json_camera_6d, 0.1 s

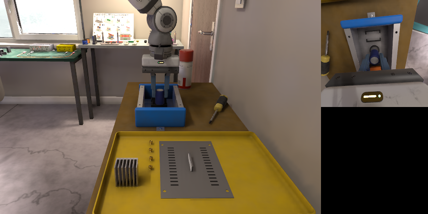R -2 -45 729, -2 91 42, -100 -1 -4, 28. Camera 332, 2 -91 -41
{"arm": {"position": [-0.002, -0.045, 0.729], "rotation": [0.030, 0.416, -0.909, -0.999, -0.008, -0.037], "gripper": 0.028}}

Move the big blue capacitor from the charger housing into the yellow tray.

{"arm": {"position": [-0.003, -0.074, 0.712], "rotation": [0.030, 0.416, -0.909, -0.999, -0.008, -0.037], "gripper": 0.001}}
